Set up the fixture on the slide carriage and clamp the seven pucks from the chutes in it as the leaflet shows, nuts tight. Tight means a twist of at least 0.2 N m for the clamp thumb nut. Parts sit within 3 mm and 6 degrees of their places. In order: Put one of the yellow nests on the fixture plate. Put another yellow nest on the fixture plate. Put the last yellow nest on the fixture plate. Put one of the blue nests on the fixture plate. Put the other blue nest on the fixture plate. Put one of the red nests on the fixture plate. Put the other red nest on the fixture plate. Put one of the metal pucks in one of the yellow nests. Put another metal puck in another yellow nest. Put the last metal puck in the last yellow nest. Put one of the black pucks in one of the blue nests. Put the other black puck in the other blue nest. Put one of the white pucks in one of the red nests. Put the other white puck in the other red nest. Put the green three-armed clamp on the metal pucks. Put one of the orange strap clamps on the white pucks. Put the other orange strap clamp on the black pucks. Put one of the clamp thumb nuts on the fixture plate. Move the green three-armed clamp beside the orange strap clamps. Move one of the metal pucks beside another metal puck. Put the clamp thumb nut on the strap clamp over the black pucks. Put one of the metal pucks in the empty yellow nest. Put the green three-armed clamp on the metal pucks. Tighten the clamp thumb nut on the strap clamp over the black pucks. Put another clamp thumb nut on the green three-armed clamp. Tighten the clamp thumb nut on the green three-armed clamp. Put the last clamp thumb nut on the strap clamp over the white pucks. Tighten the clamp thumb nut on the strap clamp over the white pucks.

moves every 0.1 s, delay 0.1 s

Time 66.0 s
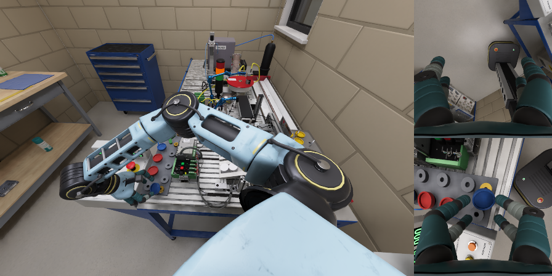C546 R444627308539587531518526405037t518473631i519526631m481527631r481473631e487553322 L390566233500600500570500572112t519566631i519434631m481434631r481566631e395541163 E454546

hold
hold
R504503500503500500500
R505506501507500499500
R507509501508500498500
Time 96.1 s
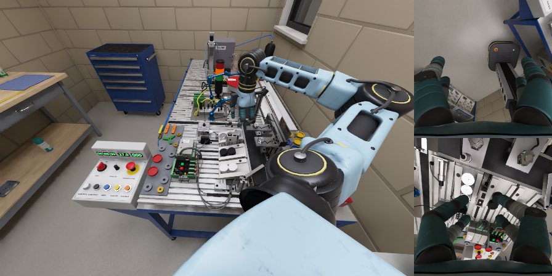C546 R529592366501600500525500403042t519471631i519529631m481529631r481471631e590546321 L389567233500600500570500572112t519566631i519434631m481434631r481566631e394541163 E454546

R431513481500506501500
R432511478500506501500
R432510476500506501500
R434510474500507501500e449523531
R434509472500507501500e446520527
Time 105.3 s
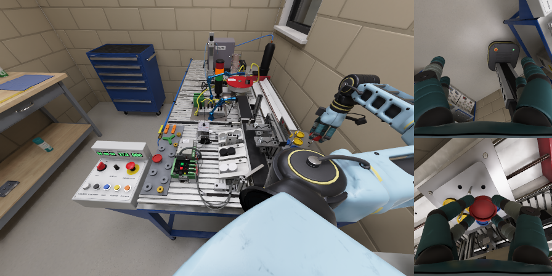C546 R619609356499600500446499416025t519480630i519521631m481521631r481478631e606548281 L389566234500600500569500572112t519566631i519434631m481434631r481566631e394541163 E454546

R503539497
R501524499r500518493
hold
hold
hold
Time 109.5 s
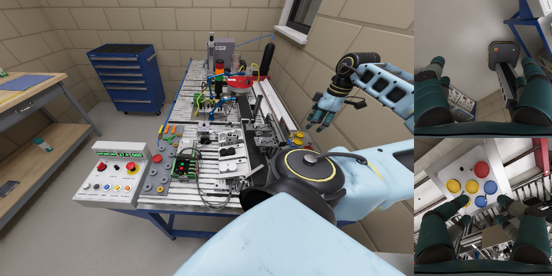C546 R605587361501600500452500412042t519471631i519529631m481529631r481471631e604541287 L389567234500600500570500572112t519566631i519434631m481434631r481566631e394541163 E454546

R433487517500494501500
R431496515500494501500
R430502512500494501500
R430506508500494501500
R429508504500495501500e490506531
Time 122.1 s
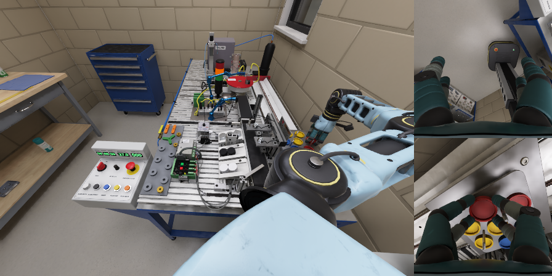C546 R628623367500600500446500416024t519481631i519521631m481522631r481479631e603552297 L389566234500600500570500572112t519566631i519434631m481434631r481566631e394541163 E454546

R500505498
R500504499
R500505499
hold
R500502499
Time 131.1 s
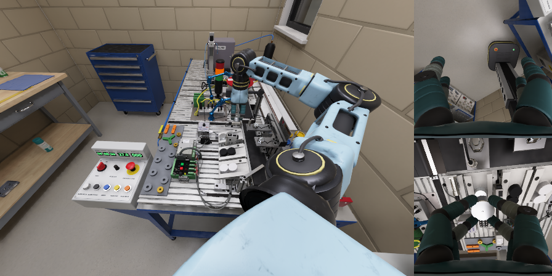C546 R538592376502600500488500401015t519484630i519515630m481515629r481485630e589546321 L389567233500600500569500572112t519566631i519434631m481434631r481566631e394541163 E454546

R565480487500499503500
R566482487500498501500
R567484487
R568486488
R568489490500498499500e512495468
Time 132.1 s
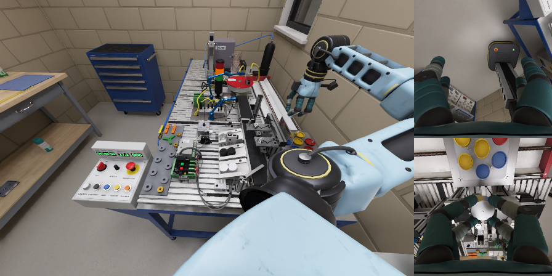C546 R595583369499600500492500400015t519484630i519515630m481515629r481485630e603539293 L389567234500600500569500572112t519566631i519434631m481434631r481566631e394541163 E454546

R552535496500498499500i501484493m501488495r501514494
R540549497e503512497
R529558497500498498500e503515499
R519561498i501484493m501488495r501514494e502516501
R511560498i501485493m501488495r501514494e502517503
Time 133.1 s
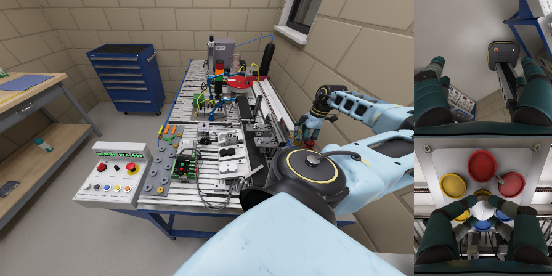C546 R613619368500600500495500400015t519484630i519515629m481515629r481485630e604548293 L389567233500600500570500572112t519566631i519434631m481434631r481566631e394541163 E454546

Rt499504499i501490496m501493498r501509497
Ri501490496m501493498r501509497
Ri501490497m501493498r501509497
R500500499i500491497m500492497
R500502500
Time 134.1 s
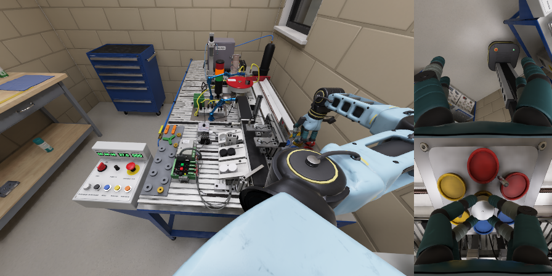C546 R613621368500600500495500400016t519484630i519516630m481515630r481484630e604549294 L389567234500600500570500572112t519566631i519434631m481434631r481566631e394541163 E454546

R500504499
R500504499
R500504499
R501504499t500506498i500489496m500491496r500510496
Rt500507497i500488495m500489495r500512495
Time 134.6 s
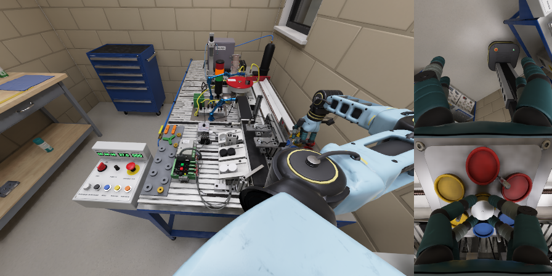C546 R613623368500600500495500400016t519484630i519516630m481515629r481484630e604549295 L389567234500600500570500572112t519566631i519434631m481434631r481566631e394541163 E454546

Rt499508497i500486494m500487495r500514494
Rt499509497i500485494m500487495r500515494
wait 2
R500501499t500504498i500492497m500493497r500508497
R500500499t500499500i500500499m500499500r500499500
R500499499t500498500i500502500m500502500r500498500
R501496499t500497500i500503500m500504500r500497500
R501488499i500502500m500503500
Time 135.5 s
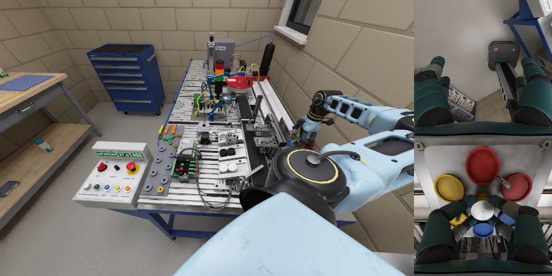C546 R613623368500600500495500400020t520482630i519518630m481517629r481482630e604549294 L389567234500600500570500572112t519566631i519434631m481434631r481566631e394541163 E454546

R500476499t499500500i500500499m500501500r500500499e501498497
R498460499t500498500i500502500m500501500r500499500
R495447499t500497501i500503501m500503501r500497501
R491437499t500496501i500504501m500504501r500496501
R486434499500501500500m500504501r500496501
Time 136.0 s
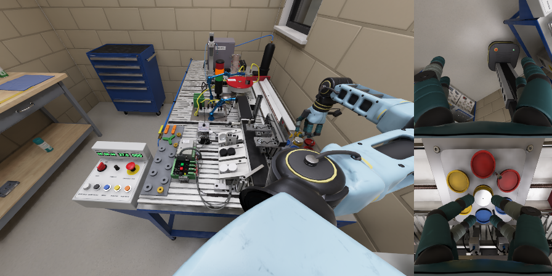C546 R612606368500600500495500400027t519478630i519521630m481520630r481479630e604545292 L389567234500600500569500572112t519566631i519434631m481434631r481566631e394541163 E454546

R476436500t499498501i500503501m500503501e497485501
R465442501499502501500e497490503
R452456501499502501500m500502501
R441472502499502501500
R434487502m500501500
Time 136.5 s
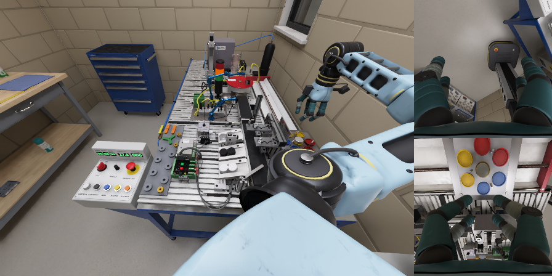C546 R596584369500600500492500400031t518476631i519524631m481524631r481477631e603540293 L389567234500600500570500572112t519566631i519434631m481434631r481566631e394541163 E454546

R431496503500502501500
R429502504500502501500
R429506505500502501500e491506528
R429510507
R430513508500502501500
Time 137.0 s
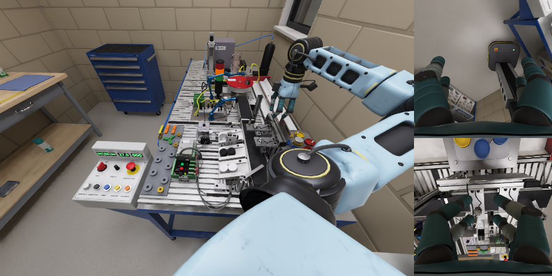C546 R567585371501600500490500401031t518476631i519524631m481524631r481477631e600540303 L389567234500600500569500572112t519566631i519434631m481434631r481566631e394541163 E454546

R431516509
R432517509500502501500
R432518510500502499500
R433519510500502496500
R434521509500501490500
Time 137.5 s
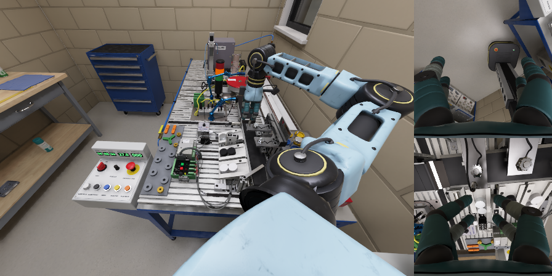C546 R539592376503600499487500401031t518476631i519524631m481524631r481477631e589546321 L389567233500600500570500572112t519566631i519434631m481434631r481566631e394541163 E454546

R436524509500501484500
R442528507500501479500
R451533505500502478500
R467540503500501484500
R483546501501501491500
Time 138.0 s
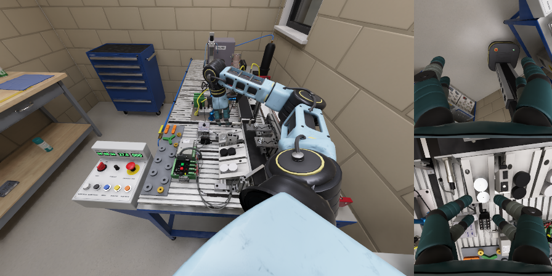C546 R517604379528596498485502401031t518476631i519524631m481524631r481477631e565561339 L389567233500600500570500572112t519566631i519434631m481434631r481566631e395541163 E454546

R498543500501500496500
R505535499e501504499
R506521499
R504510499
hold
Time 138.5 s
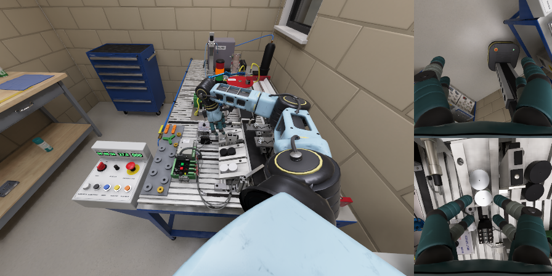C546 R517618379532595498485503401031t518476631i519524631m481524631r481477631e563564339 L389567233500600500569500572112t519566631i519434631m481434631r481566631e394541163 E454546

hold
hold
R501499499
hold
hold
R501499500
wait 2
R501500499
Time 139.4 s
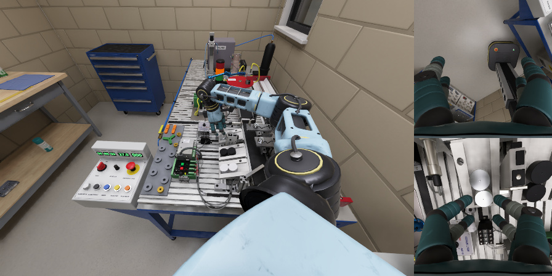C546 R517618380532595498485503401031t518476631i519524631m481524631r481477631e564563339 L389567233500600500570500572112t519566631i519434631m481434631r481566631e395541163 E454546

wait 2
R502505498
R504511498
R506517498
R508521498
R508521498
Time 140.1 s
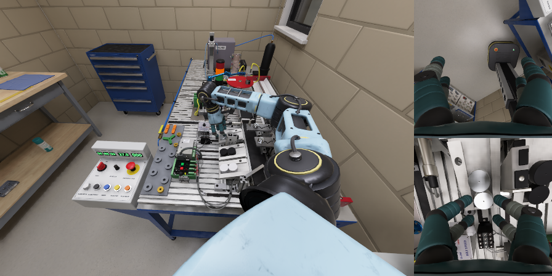C546 R518622379532595498485503401031t518476631i519524631m481524631r481477631e565564338 L389567233500600500570500572112t519566631i519434631m481434631r481566631e395541163 E454546

R507517498
R504510498
hold
hold
Rt500506500i500495501m500494500r500505501
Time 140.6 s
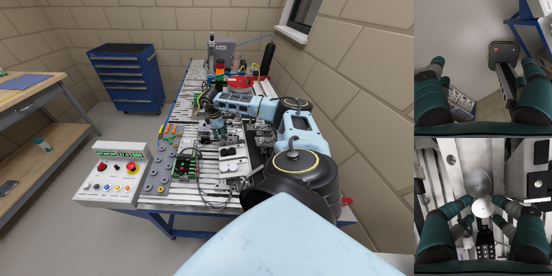C546 R520627379532595498485503401030t518476631i519522631m481524631r481477631e566565338 L389567233500600500570500572112t519566631i519434631m481434631r481566631e395541163 E454546

Rt500513500i500489501m500488500r500511501
Ri500489500m500488500r500511500
Rt500502499i500497499m500498499r500502499
Rt500506496i500491495m500494496r500507496
Rt500511494i500484492m500487493r500514493
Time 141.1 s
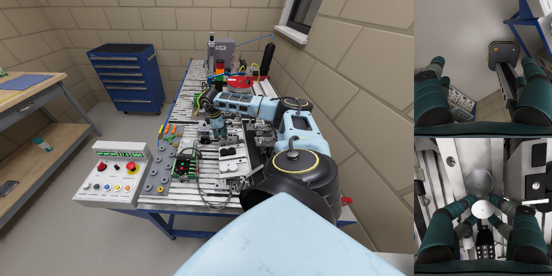C546 R520627379532595498485503401020t519482632i519517632m481516631r481483631e566565338 L389567233500600500569500572112t519566631i519434631m481434631r481566631e395541163 E454546

Rt500512494i500483492m500486493r500516492
R501500499m500487495r500514494
Rt499509497r500514494
hold
hold
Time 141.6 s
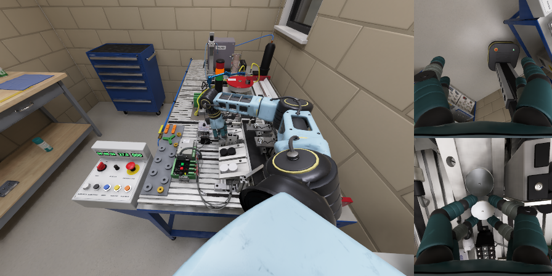C546 R520627379532595498485503401015t519484630i519516630m481514629r481485630e566565338 L389567233500600500570500572112t519566631i519434631m481434631r481566631e395541163 E454546

R497489499
R493478500
R488460500
R486448500500500501500
R491442498500499502500
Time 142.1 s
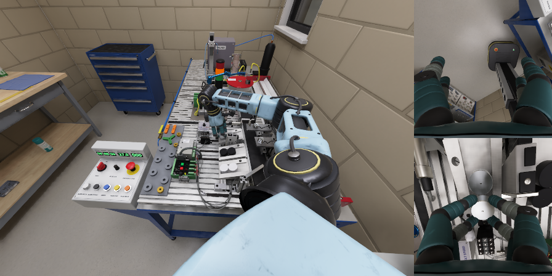C546 R517619379532595498485503401015t519484630i519516630m481514629r481485630e564563339 L389567233500600500569500572112t519566631i519434631m481434631r481566631e395541163 E454546

R501443497500498504500
R518450495500496510500
R534459493499494516500
R547467491499492520500
R556472490500491521500
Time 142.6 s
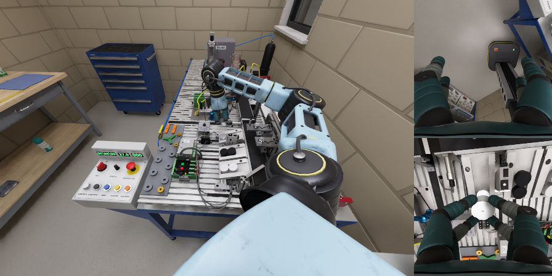C546 R522598378519598500490502400015t519484630i519516630m481514629r481485630e577554333 L389567233500600500570500572112t519566631i519434631m481434631r481566631e395541163 E454546

R562475489500491517500
R565477489499491511500
R566479489499490506500e534478453
R567480488499490502500
R568482489500490501500
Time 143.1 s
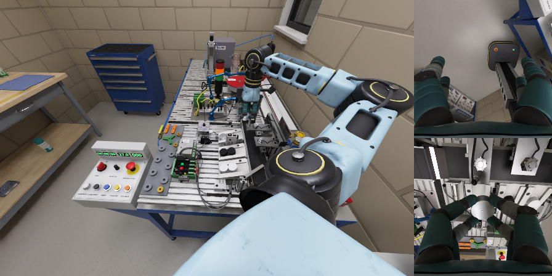C546 R547589374500600500504500400015t519484630i519516630m481514629r481485630e595542312 L389567233500600500569500572112t519566631i519434631m481434631r481566631e394541163 E454546

R570484490500490500500
R571486493500490500500
R572489496500490499500
R572492501500490499500i501484493m501488495r501513494e506500484
R571495504500490499500
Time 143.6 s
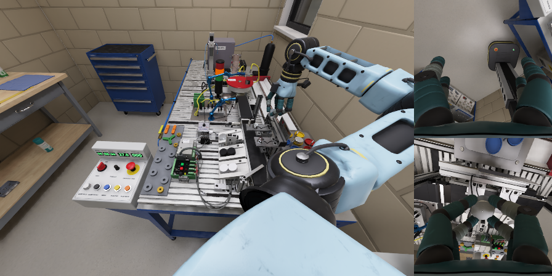C546 R577583372499600500519500402015t519484630i519516630m481514629r481485630e601539299 L389567234500600500569500572112t519566631i519434631m481434631r481566631e394541163 E454546

R571502507500490499500i501484493m501488495r501513494
R569510509500489499500i501484493m501488495r501513494
R564522510500489498500i501484493m501488496r501513495
R558534511501489498500i501484493m501488496r501513495
R550546512501489498500i501484493m501488496r501513495
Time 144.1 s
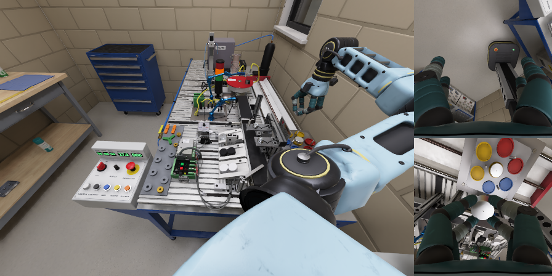C546 R605587376498600499534500406015t519484630i519516630m481514629r481485630e601541301 L389567234500600500569500572112t519566631i519434631m481434631r481566631e394541163 E454546

R542554512501490498500i501483493m501488495r501513495
R531559510501492498500i502483493m502488495r502514495e495520518
R522559507501495498500i502484493m502488495r502514495
R513550504501497498500i502484493m502489495r502514494
R506538501i502484493m502489495r502514494
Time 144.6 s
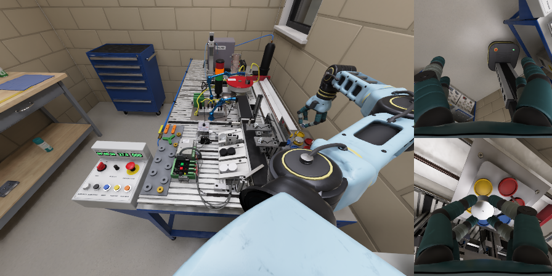C546 R620610380499600499545500411015t519484630i519516630m481514630r481485630e598548308 L389566233500600500569500572112t519566631i519434631m481434631r481566631e394541163 E454546

R502522500i502484493m502489495r502514494
R500510499i502484493m502489495r502513494
Ri502484492m502489495r502513494
Ri502484493m502489496r502513495
Ri502484493m502489496r502513495
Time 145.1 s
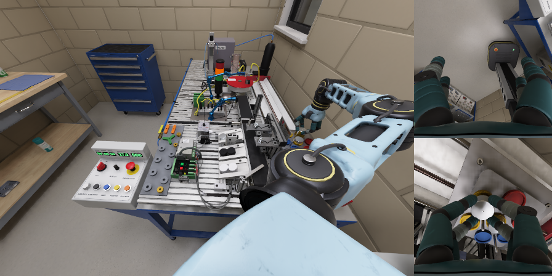C546 R621618380500600500546500411015t519484630i519515630m481514629r481485630e598549309 L389566234500600500569500572112t519566631i519434631m481434631r481566631e394541163 E454546

Rt498509496i502484493m502489496r502513495
Ri502484493m502489496r502514495
Ri502484493m502489496r502513495
Ri502484493m502488496r502513495
R499499498i502484493m502488495r502513495
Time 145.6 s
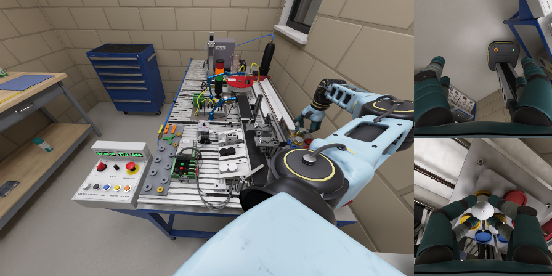C546 R621618380500600500546500411015t519484630i519515630m481515630r481485630e598549309 L389566234500600500570500572112t519566631i519434631m481434631r481566631e394541163 E454546

Ri502484493m502488495r502513495
Ri502484493m502488495r502513495
Ri502484493m502488495r502513495
Rt499509497i502484493m502488495r502513495
Ri502484493m502488495r502513495
R500500498t500509497i500485494m500487495r500514494
R500502499
R500504499
R500504499
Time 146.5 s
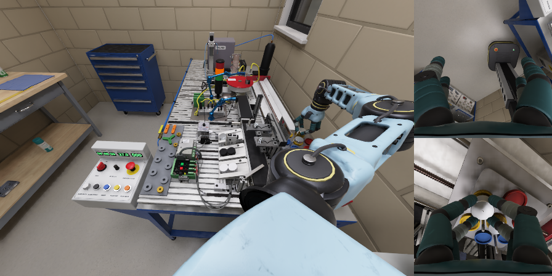C546 R621619380500600500546500411015t520484630i519516630m481514629r481485630e598549309 L389566234500600500570500572112t519566631i519434631m481434631r481566631e394541163 E454546

R500505498
R500505498
R500505498
R500505499
R500504499
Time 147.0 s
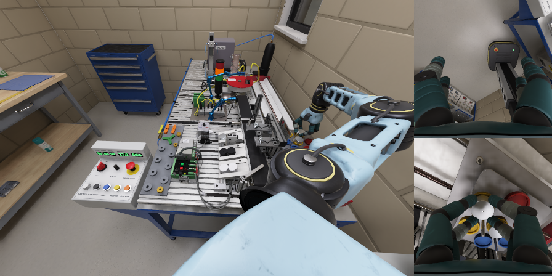C546 R621622380500600500546500411015t520484630i519516630m481514629r481485630e598550309 L389566234500600500569500572112t519566631i519434631m481434631r481566631e394541163 E454546

hold
hold
hold
Rt499507498i500488496m500491496r500511496
R500499499t500502499i500496499m500497499r500504499
Rt500499500i500501500m500501500r500499500
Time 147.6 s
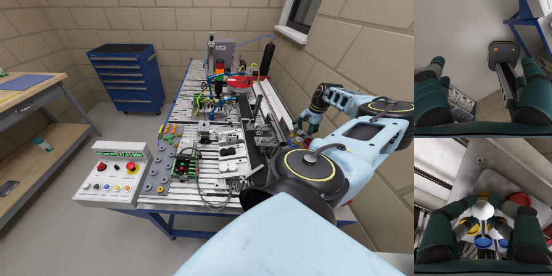C546 R621622381500600500546500411016t520484630i519516630m481514629r481485630e598550310 L389567234500600500569500572112t519566631i519434631m481434631r481566631e394541163 E454546

R500496499t500497500i500503500m500503500r500497500
R500488499t500497500i500503500m500503500r500497500
R500477498t499500500i500500499m500500499r500500499
R497462497t500498500i500502500m500502500r500498500
R493449495500501500500t500497500i500503500m500504500r500496500
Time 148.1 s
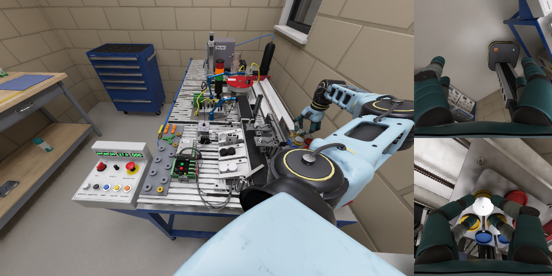C546 R621616380500600500546500411022t519481630i519519630m481517629r481482630e598548308 L389566234500600500569500572112t519566631i519434631m481434631r481566631e394541163 E454546

R485441493500503500500t500496501i500504501m500506502r500495501
R477439490500506500500t499497501r500496501e506484484
R468441488500509500500i500502501m500504501r500497501
R461446486499510501500
R453455485499511501500t500499500i500501500
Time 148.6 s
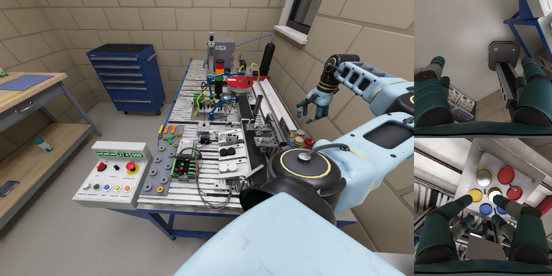C546 R610592377501600501538501407030t519477631i519523631m481523631r481477631e601541301 L389567234500600500570500572112t519566631i519434631m481434631r481566631e394541163 E454546

R445465486499511501500i500501500
R438478487499511501500
R434489488499510501500
R432497490499510501500e499501503
R431502493500510501500
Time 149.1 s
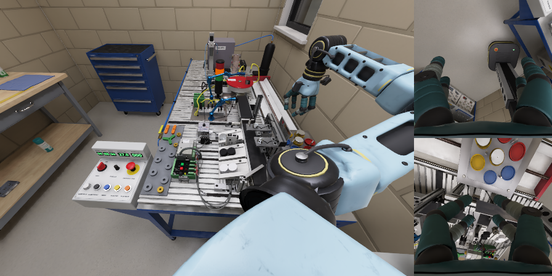C546 R585583372501600500523500403032t519476631i519524631m481524631r481476631e601537298 L389567234500600500570500572112t519566631i519434631m481434631r481566631e394541163 E454546

R431506496500510501500
R431509499500510501500
R432512503499510502500
R433514506499510502500
R433516508500510501500
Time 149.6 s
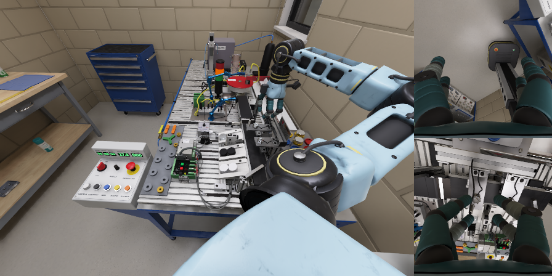C546 R557587373501600500509500400032t519476631i519524631m481524631r481476631e597539309 L389567234500600500570500572112t519566631i519434631m481434631r481566631e394541163 E454546

R434518509500510500500
R436519509501509497500
R438520508501509493500
R440521508501509487500
R442523507501509483500
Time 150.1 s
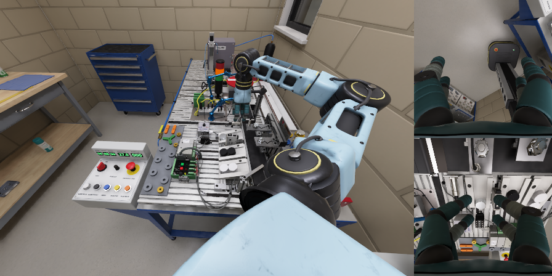C546 R530595377509600500495500400032t519476631i519524631m481524631r481476631e583550328 L389567233500600500570500572112t519566631i519434631m481434631r481566631e394541163 E454546

R450526506501508481500e437540541
R459531504501508481500e440531531
R474538502501505486500
R487543501
R499541500501501497500
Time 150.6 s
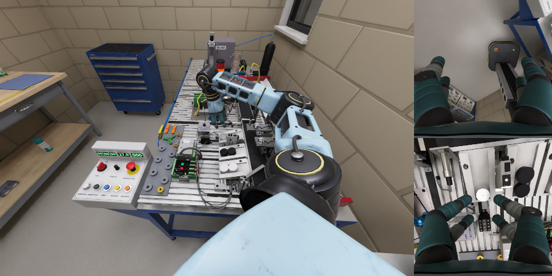C546 R516609379531595498485502401032t519476631i519524631m481524631r481476631e563563339 L389567233500600500570500572112t519566631i519434631m481434631r481566631e395541163 E454546

R505533499
R506520499501500500500
hold
hold
R501500499
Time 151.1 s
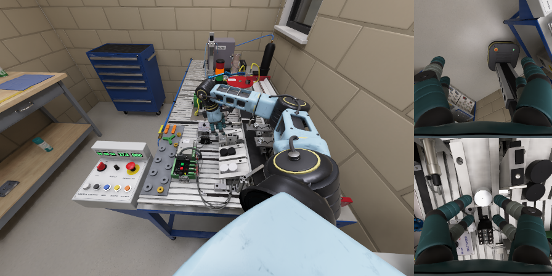C546 R516618379532595498485503401032t519476631i519524631m481524631r481476631e564565339 L389567233500600500569500572112t519566631i519434631m481434631r481566631e395541163 E454546

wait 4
R501500500
hold
hold
hold
R502504498
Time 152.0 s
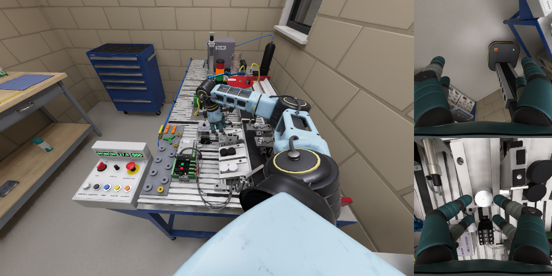C546 R517618380532595498485503401032t519476631i519524631m481524631r481476631e564565339 L389567233500600500570500572112t519566631i519434631m481434631r481566631e395541163 E454546

R504510498
R507517498
R508521498
R508520498
R507517498
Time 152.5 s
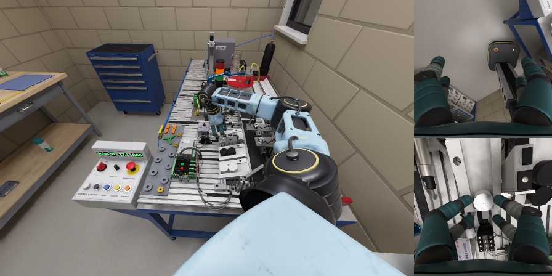C546 R519624379532595498485503401032t519476631i519524631m481524631r481476631e565565338 L389567233500600500570500572112t519566631i519434631m481434631r481566631e395541163 E454546

hold
hold
hold
R502500498t500506500i500495500m500495500r500506500
Rt500512500i500489500m500489500r500512500
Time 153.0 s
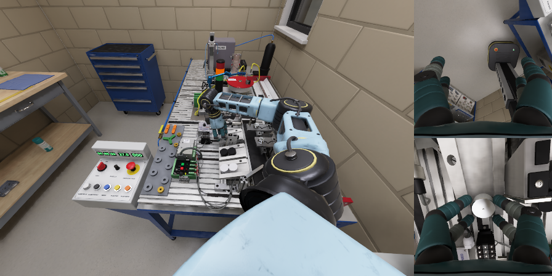C546 R520627379532595498485503401030t519476631i519522631m481524631r481476631e566566338 L389567233500600500570500572112t519566631i519434631m481434631r481566631e395541163 E454546

Rt500512500m500489500r500512500
Rt500501499i500498499m500499499r500502499
Rt500503497i500492496m500494497r500506496
Rt499508495i500485493m500487494r500514493
Ri500486494m500488495r500513494
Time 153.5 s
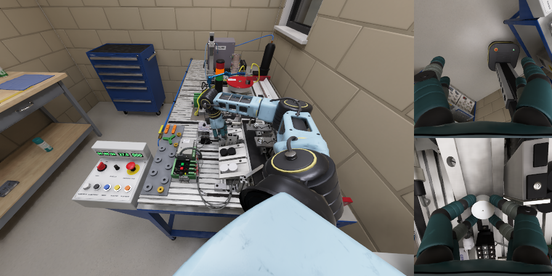C546 R520627379532595498485503401018t519483630i519517630m481516630r481484630e566566338 L389567233500600500569500572112t519566631i519434631m481434631r481566631e395541163 E454546

Rt499507498i500489496m500492497r500510496
Rt500508497i500487495m500491496r500512495
Rt500509497i500485494m500489496r500513495
Ri500484493m500488495r500514494
Rt499507498i500487495m500491497r500511496
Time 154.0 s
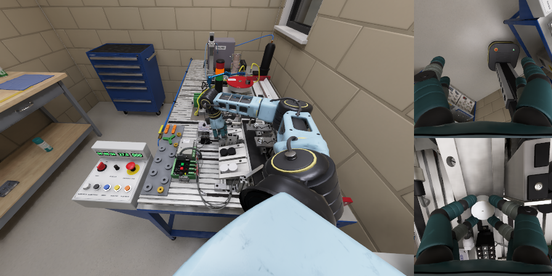C546 R520627379532595498485503401017t519484630i519516630m481514629r481485630e566566338 L389567233500600500570500572112t519566631i519434631m481434631r481566631e395541163 E454546

Rt499505498i500490496m500494498r500508497
R499494499m500495498
R496485499i500489496
R491472500m500494498
R486457500
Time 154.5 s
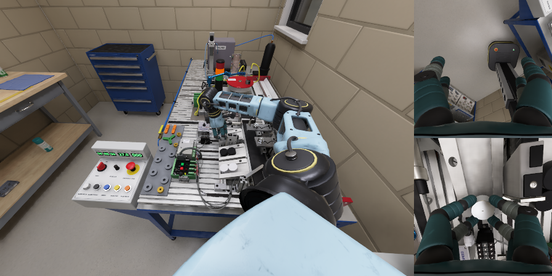C546 R519623379532595498485503401017t519483630i519517630m481515629r481485630e565565338 L389567233500600500570500572112t519566631i519434631m481434631r481566631e395541163 E454546

R487447499500500501500t499506498i500488495m500493497r500509497
R494443498500500502500t499508498i500486495m500491497r500511496
R507446497500502505500t499509497i500484494m500489496r500513495
R522454495501504512500i500483493
R537463493502506517500
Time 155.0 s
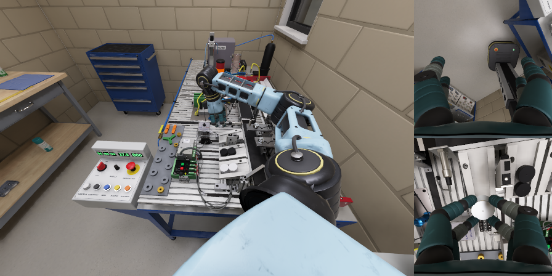C546 R518602379526597499483503401017t519484630i519516630m481515629r481486630e568560338 L389567233500600500570500572112t519566631i519434631m481434631r481566631e395541163 E454546

R549469491502507520500
R557474490502507519500
R561476489501508516500e552463449
R563478489501508510500e541469450
R564480488500509506500
